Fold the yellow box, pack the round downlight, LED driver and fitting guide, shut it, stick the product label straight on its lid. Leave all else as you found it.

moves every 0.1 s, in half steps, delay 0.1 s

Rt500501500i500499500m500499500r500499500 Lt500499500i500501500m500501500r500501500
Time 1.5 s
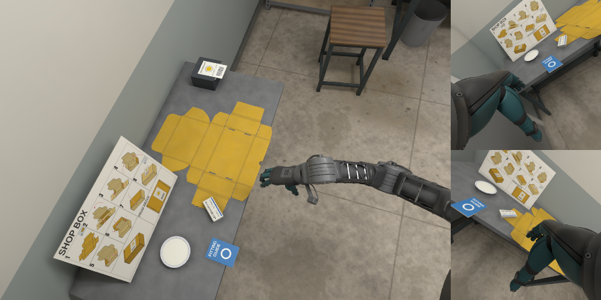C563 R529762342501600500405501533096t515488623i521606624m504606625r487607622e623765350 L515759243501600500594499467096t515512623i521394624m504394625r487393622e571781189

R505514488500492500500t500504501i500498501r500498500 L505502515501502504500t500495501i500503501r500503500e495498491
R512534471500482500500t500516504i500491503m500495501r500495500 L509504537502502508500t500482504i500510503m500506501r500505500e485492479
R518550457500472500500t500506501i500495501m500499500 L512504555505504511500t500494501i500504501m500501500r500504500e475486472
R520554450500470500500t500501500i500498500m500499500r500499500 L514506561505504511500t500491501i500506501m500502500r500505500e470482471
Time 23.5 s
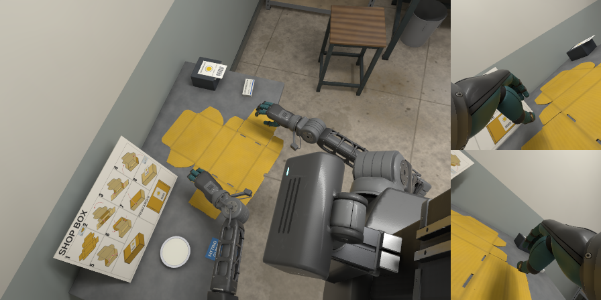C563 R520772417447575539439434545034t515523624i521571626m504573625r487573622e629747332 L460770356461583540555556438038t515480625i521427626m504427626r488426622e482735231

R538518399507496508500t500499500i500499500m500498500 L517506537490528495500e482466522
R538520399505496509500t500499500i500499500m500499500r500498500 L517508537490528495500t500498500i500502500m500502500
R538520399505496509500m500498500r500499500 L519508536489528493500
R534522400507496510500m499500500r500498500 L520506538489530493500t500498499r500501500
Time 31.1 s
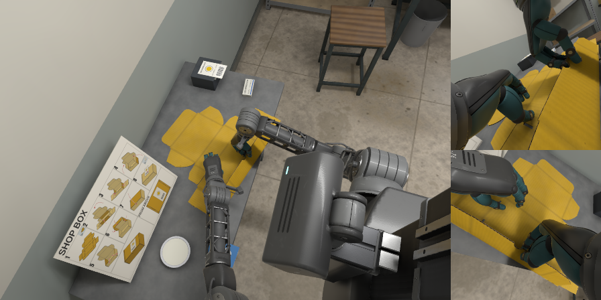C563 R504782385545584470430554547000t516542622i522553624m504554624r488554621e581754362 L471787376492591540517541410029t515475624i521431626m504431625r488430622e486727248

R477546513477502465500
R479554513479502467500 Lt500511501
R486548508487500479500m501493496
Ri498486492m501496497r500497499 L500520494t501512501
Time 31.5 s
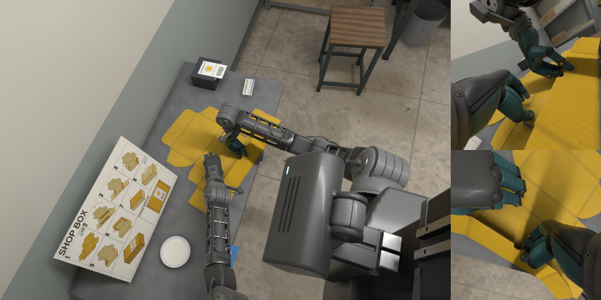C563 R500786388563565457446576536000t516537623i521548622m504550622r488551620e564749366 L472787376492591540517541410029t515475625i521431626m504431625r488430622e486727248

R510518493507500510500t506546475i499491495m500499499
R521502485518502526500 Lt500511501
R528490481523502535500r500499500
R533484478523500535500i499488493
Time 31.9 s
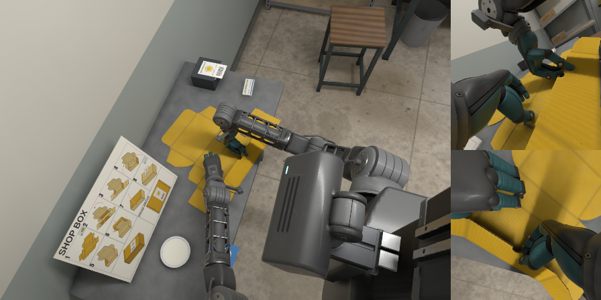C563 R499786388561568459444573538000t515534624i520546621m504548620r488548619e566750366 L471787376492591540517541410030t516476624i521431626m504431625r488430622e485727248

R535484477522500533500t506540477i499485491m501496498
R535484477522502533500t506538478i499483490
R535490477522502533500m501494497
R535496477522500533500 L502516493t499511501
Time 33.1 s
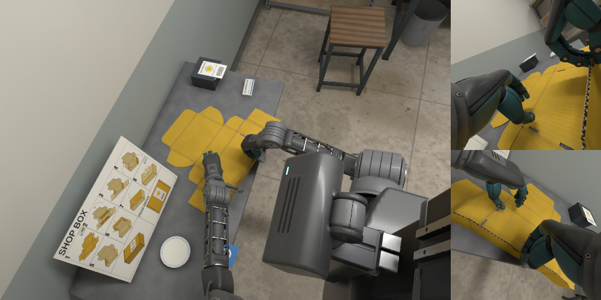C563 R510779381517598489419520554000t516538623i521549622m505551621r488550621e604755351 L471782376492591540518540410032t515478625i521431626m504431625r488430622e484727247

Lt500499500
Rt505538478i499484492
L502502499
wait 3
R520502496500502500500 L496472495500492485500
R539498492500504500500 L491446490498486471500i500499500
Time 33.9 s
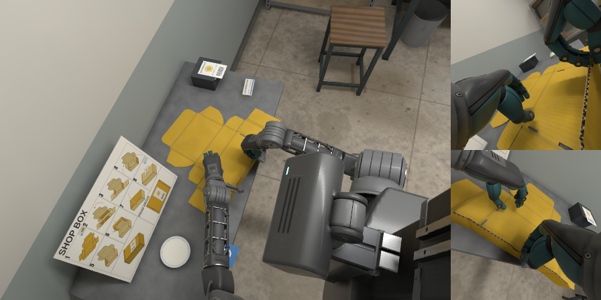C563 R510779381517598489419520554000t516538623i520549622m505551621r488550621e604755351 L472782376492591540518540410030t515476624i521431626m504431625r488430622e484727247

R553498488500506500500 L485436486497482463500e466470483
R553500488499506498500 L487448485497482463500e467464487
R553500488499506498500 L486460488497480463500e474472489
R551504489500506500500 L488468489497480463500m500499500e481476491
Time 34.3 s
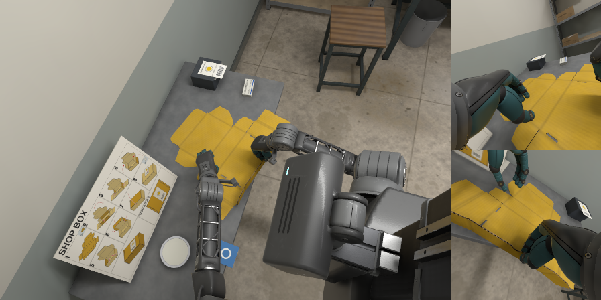C563 R520778378517598488421521557000t516538623i520550622m505551621r488550621e612754346 L470771373510592538538532413031t515476624i521430626m504431625r488430622e478722244

R549516489500504508500 L488480487497480463500e485486492
R543526491501502518500 L488482487497482463500e484482490
R538540493504500528500 L487488485497482463500e483480493
R532544495505500530500r501495498 L488488487497482463500e487484491
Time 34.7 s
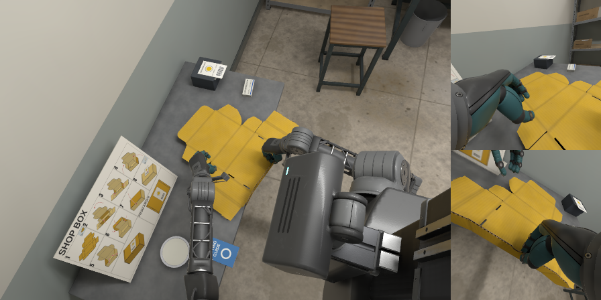C563 R528781376508599489420513559000t515538623i520549622m505551621r488550621e624750337 L468766371528588539556518419031t515476624i521430626m504430625r488430622e475718242

R520534498504500522500 L487492485497480463500
L488494487497480463500
Rr501497498 L486492488497480463500
L486492488495482464500t500501500i500499500r500499500
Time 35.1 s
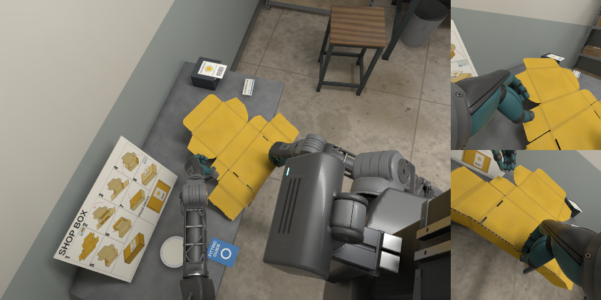C563 R531786376496600491419502559000t515538623i520550622m505551621r488550621e633745325 L466764368544579543569501428031t515476624i521430626m504430625r488430622e473717240

L487496485495482464500
Rr501494497 L490498486498480465500
L488498487498480465500
L488498487497482463500m500499500
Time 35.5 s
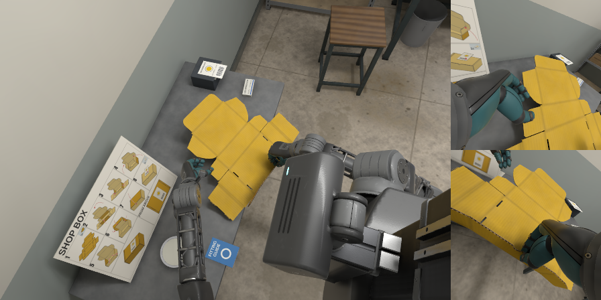C563 R531786376496600491419502559000t515538623i520550622m505551621r488550620e633745325 L464763365556568548576481438033t515477624i521429626m504430625r488429622e473719238

L488500487497482463500
L489502485497480463500
L489502485497480463500
L489504485497480463500e500508487
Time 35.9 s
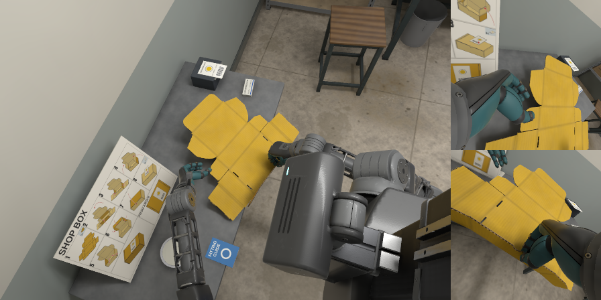C563 R531786376496600491419502559000t515538623i520550622m505551621r488550620e633745325 L462762363565553555576460449033t515477624i521429626m504429626r488429622e473721236

L490508486498482465500e501508489
L490512486498482465500
L490518486497482463500
L491524484497480463500
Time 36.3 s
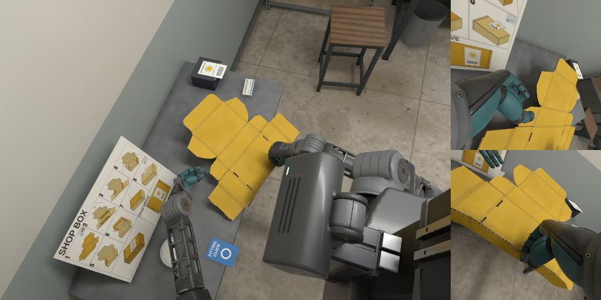C563 R531786376496600491419502559000t515538623i520550622m505551621r488550620e633745325 L460763360568537563570441459033t515477624i521429626m504429626r488429622e474724233

L491532484497480463500
L492544486498482465500
L492560488498482467500
L495568489498486471500
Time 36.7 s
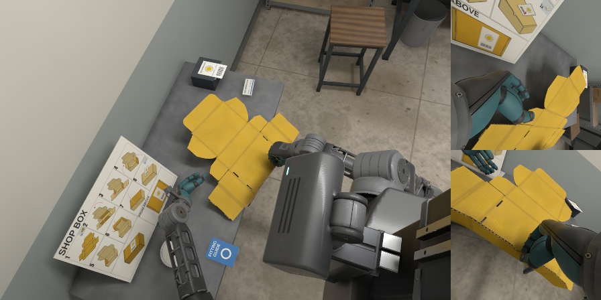C563 R531786376496600491419502559000t515538623i520550622m505551621r488550620e633745325 L459770358567521571558425469033t515477624i521429626m504429626r488429622e477728232

L496550493497490482500
L498520499
L498502501
hold
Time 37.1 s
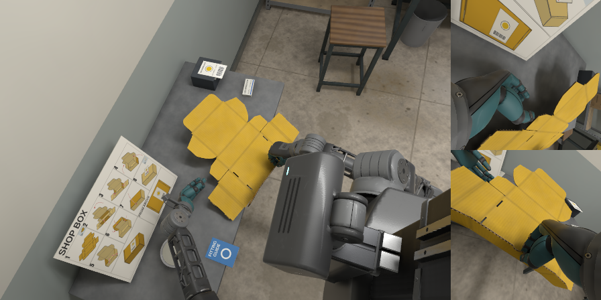C563 R531786376496600491419502559000t515538623i520550622m505551621r488550620e633745325 L458778357565515575551418473033t515477624i521429626m504429626r488429622e480732234

hold
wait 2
L498498499
hold
L498498501
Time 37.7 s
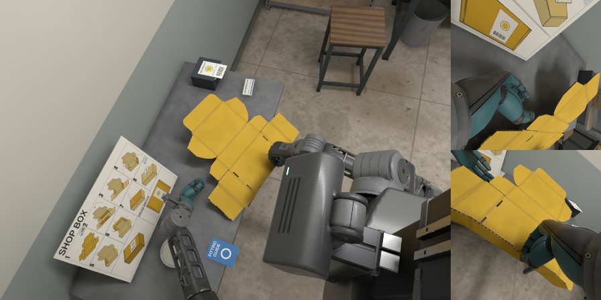C563 R531786376496600491419502559000t515538623i520550622m505551621r488550620e633745325 L458777357564516575551418473033t515477624i521429626m504429626r488429622e480732234

hold
hold
Rt506537479m499494497
L507494504504502507500
L522484512508504519500
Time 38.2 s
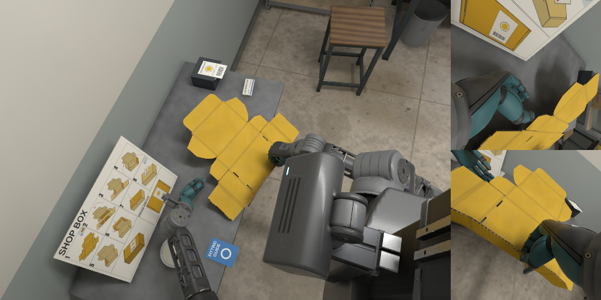C563 R531786376496600491419502559000t515538623i520550622m505550621r488550620e633745325 L458777357564516575551418473033t515477624i521429626m504429626r488429622e480732234

L536480523509506524500
Rm501495498 L541484532506504519500e499496504
L541494540503502510500e504492522
L539500545e509488535
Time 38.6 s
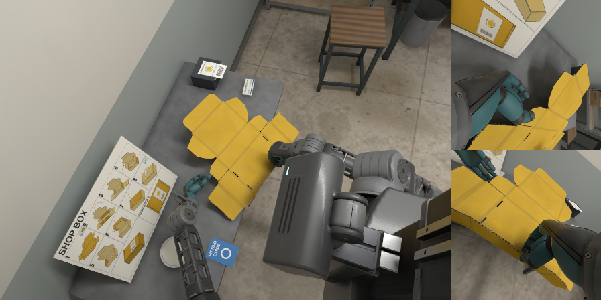C563 R531786376496600491419502559000t516538623i520549622m504551621r489550620e633745325 L464774361564520574560427468033t515477624i521429626m504429626r488429622e480732233

L537508545498500499500m500501500e511484543
L535508548497500497500e510478547
L535508546t501496499i500503499r500502500e511476549
Rm501494497 L535508546t501488498i500508499m500503499e515478550
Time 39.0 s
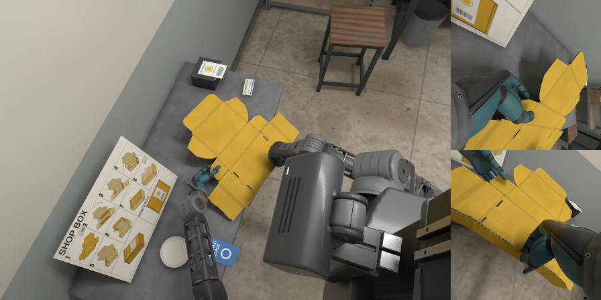C563 R531786376496600491419502559000t516538623i520549622m504550622r489550620e633745325 L471775370565521573560427468033t515477624i521429626m504430625r488429622e482729241

L527506536t501495499i500504499m500502499e514482540
L515506521t501489498i500506499m500504499
Lt499505501i500497500m500500501
Rm499493496 Li500496501
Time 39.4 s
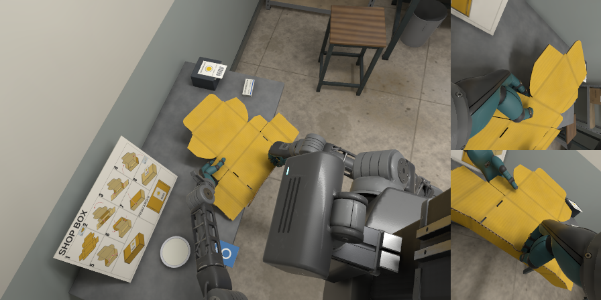C563 R531786376496600491419502559000t516538623i520549622m505550622r489550620e633745325 L477776377565521573560427468020t516469623i521435624m504432625r488431622e485726248

Lt499503501i500499501m500499500r500503500
Lt501491498i500506499m500503499
Rm501495497 Lt500496499i500502499m500502499
Lt501487497i500506498m500506499
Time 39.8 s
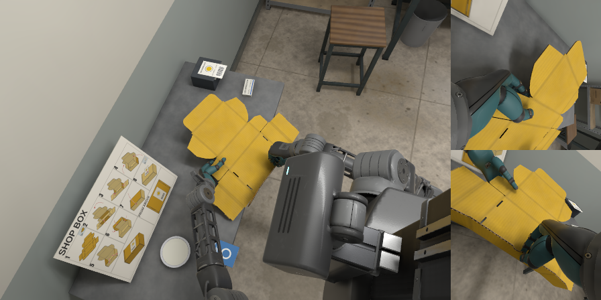C563 R531786376496600491419502559000t516538623i520549622m503550622r489550620e633745325 L476777377565521573560427468021t515470624i521435625m504433625r488433622e485726249

Lt500504501i500498501m500499500r500503500
Lt501491497i500506499m500502499
Lt499507502i500499501m500501501
Lt500493498i500503499m500503500
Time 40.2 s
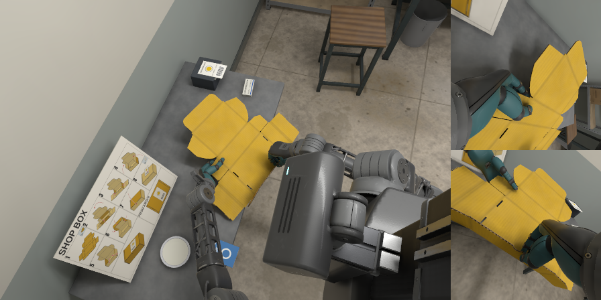C563 R531786376496600491419502559000t516538623i520549622m504550621r489550620e633745325 L476777377565521573560427468013t516464622i521438624m504435624r488436622e485726249

Lt502482493i500509497m500506498
Lt500500501i500501500m500501500
Lt500495499i500505499m500502500r500505500
Lt502482491i499514495m500505498
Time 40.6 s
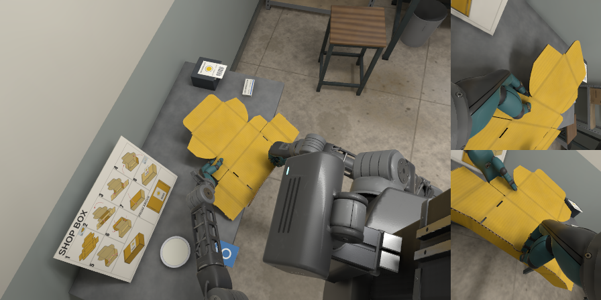C563 R531786376496600491419502559000t516538623i520549622m504550621r489550620e633745325 L476777377565521573560427468002t516458621i521441624m504440623r488436621e485726249

Lt504471484i499518492m500508496
Lt503477488i500514494m500505498
Lt503475486i500518492m500503499
L498500499500500500500t503475485i500520491
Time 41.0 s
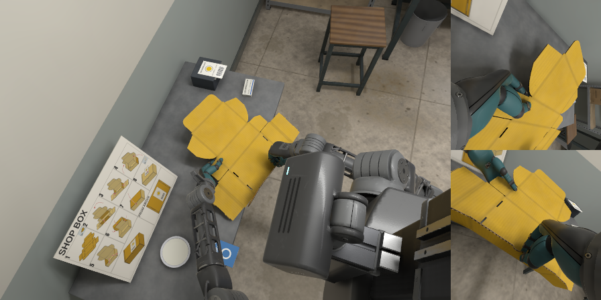C563 R531786376496600491419502559000t516538623i520549622m504550621r489550620e633745325 L477777377565521573560427468000t517456621i521442624m504445622r488441621e485726249

L498498501t503471483i499523490m500506498r500504500
Rt505537479m501494496r500496498 Li498524489
L498498501m500506498
Lt503470482i499525488m501507497r500502500
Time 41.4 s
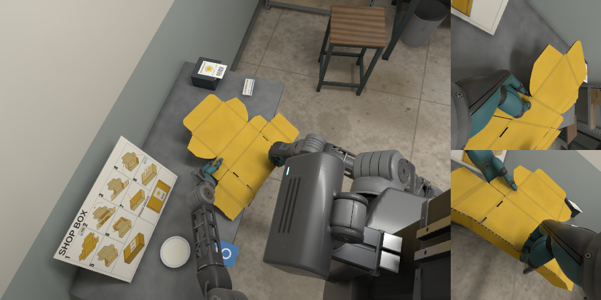C563 R531786376496600491419502559000t516538623i520549622m504550621r488550620e633745325 L477777377565521573560427469000t517456621i521442624m504447622r488445622e484726249

hold
hold
R488492495502500501500 L487494498506506513500e490492495
R477482492505500503500e495504510 L475490493512514526500e484490490
R463476495505498496500e481514535 L461492487512518532500
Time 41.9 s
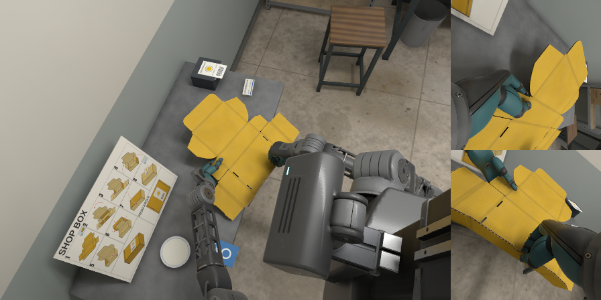C563 R531786376496600491419501559000t516538623i520549622m504550621r488550620e633745325 L476776377565522573562428467000t518456621i521443624m505447622r488446622e484725248

R461478501503494489500e464522555 L458504486507518531500
R459480508499492484500 L461514489504512522500t501470482m500505498r500501500
R459484510499494484500 L462524491504506513500e508498512
R457488509499494484500 L464530490504500505500t500469482i499527487m500505498
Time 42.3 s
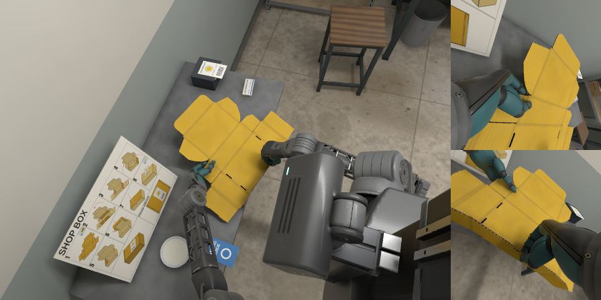C563 R524782375501600493417505556000t516538623i520549622m504550621r488550620e626749334 L468777374567531567570444456000t519455621i521442625m505449622r488446622e483725248

R458490506500494485500 L465530490503498503500
R472494504 L481522491502498501500t498469482i499529486m500504498r500501500
R488498502501498498500
Li499531485
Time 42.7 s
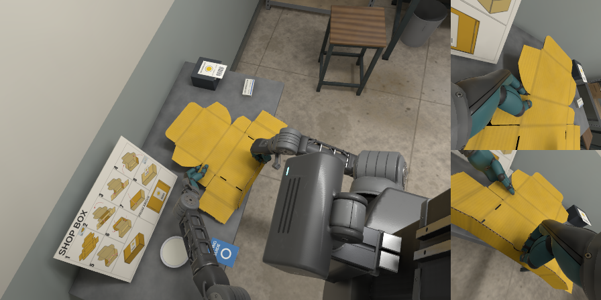C563 R516780377511599493416512553000t515538623i520550622m504550621r488550620e616753345 L462782372566532568572446456000t520454621i520440626m505450622r488447622e485725251

L502500499
hold
Lt496471482i498532484
R500500500
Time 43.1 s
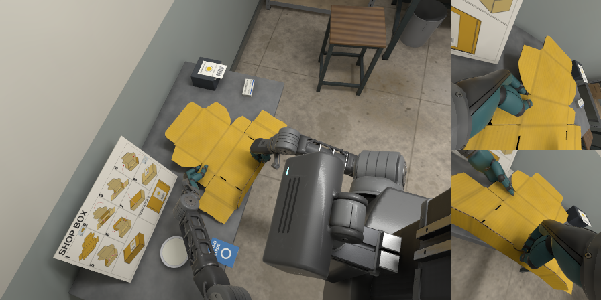C563 R516780377511599494416512552000t515538623i520550622m504550621r488550620e616753345 L462783372565532569572447456000t520454621i521440626m504450622r488448622e486725251

Re499508504 L502498499e489502493
R500500500e498518507 Le481510487
Re493528511 Lt495471482e478518482
Re491534513 Le477522480
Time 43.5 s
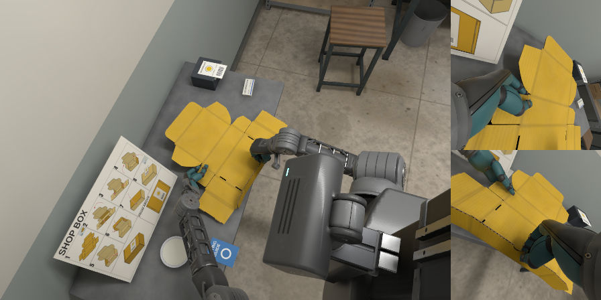C563 R516780377511599494416512552000t515538623i520550622m504550621r488550620e616754345 L462782372565532569572447456000t520454621i521440626m504450622r488448622e484726250

Re489540514 Le475524480
Re488540514 Lt494471482e476524482
Re488538514 Le479520485
R500500500e489530514 Le484518488
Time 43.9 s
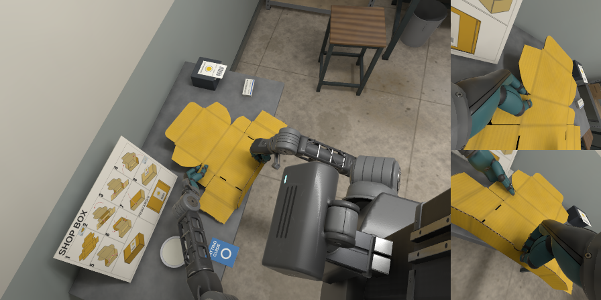C563 R516780377510599494416512552000t515538623i520550622m504550621r488550620e614762348 L462782372565532569572447456000t520454621i521440626m504450622r488448622e479730246

Re492522509 L502500499t493471482i498532483e489514491
Le494508495
hold
R500502500 Lt492472482
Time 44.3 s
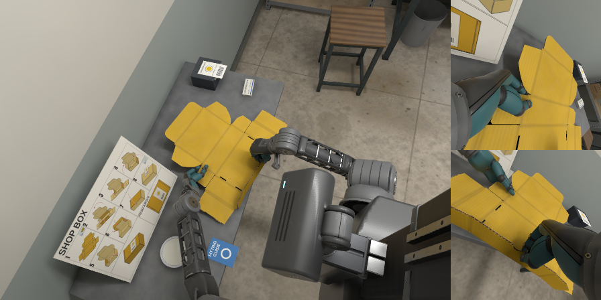C563 R516779377510599494416512552000t515538623i520550622m504550621r488550620e612766350 L462782372565532569572447456000t520454621i521440626m504450622r488448622e477732245

hold
hold
hold
R494502502 L496502501 B498500500
R489502503 L490502503 B494499500
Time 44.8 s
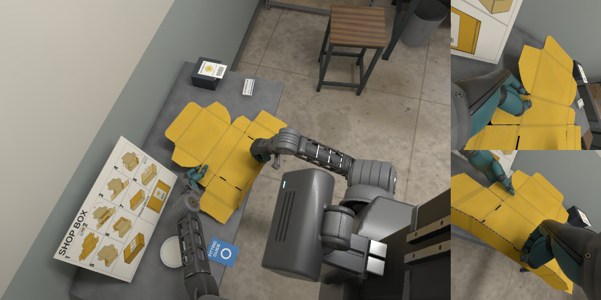C563 R516780377511599494416512552000t515538623i520550622m504550621r488550620e612766350 L462782372565532569572446456000t519454621i520440626m504450622r488448622e477732245

R483500505 L483500505 B490499500
R479500506 L479498506t492471483m500503499 B488500500
R475500508 L477500507 B486501500
R473502508 L475502508 B486500500
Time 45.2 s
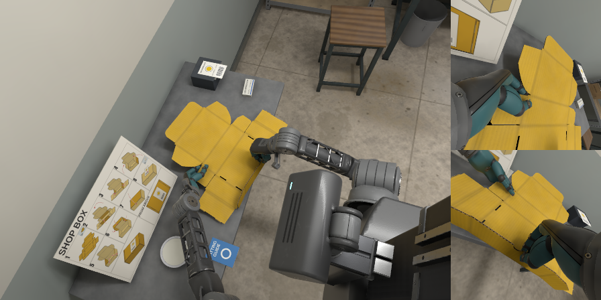C563 R517780377511599494416512552000t515538623i520550623m504551621r488550620e612767351 L462782373566532569572446456000t519454621i520440626m504450622r488448622e482732247

R477502507 L479502506 B488499500
R483502505 L487502506 B491500500
R489500503 L490500503 B494500500
hold
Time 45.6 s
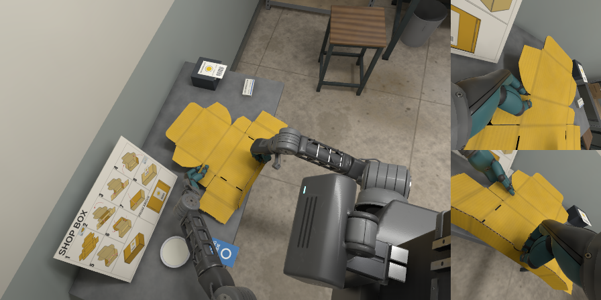C563 R517780377511599494416513552000t515538623i520550623m504551621r488550620e612768352 L462783372566531569572446456000t519454622i520440626m504450622r488448622e490731251

L500500500
Rt505536480i499483491r501494497
R498500501
hold
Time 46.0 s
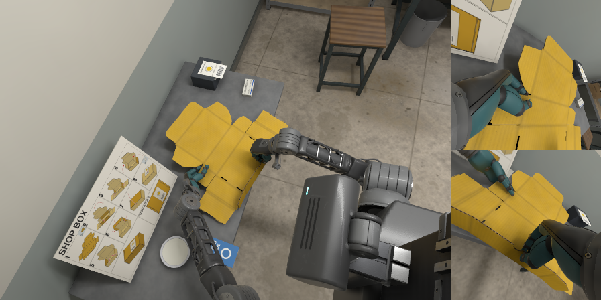C563 R517780377511599494416512552000t515538623i520550623m504550621r488550620e612768352 L462783372566532569572446456000t519455622i520440626m504450622r488448622e491731251

hold
R496500499t503523490i499490495m500496498r500497498
R493502496t500504499i500498499m500499500r500499500 Lt492471482i498533482
R490504495t500498500i500502500m500502500r500502500
R488506493t500500499i501501500m500501500r500501500
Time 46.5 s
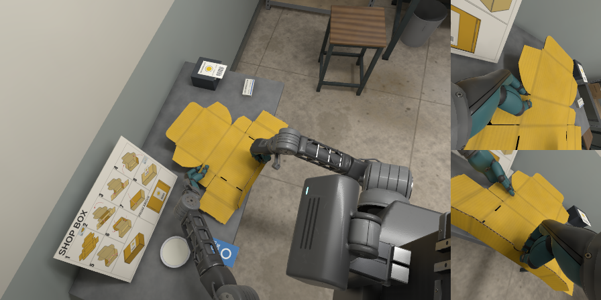C563 R516780377511599494416512552000t515537624i520550623m504551621r488550620e612768352 L462783372565532569572446456000t519455622i520440626m504450622r488448622e491731251

R488504493t501499499i500503500m500503500r500503500
R488502495499500498500t501501499i500502500
R489502497t502494500i500509502m500509502r500513501
R489504497t502493500i500511502m500511503r500510500
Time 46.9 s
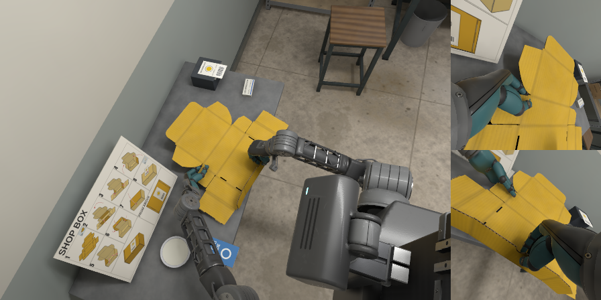C563 R514780376511599494416513552005t514532624i521552622m504553621r488553620e610768352 L462783372565532569572446456000t519455622i521440626m504450622r488448622e491731251

R490504495498500501500t502492500i500513502m500512503r500513501
R490504495t501494500i500509501m500509502r500508501
R490504495t501494500i500508501m500508501r500508501
R491504497t501495500i500507500m500507500r500507500
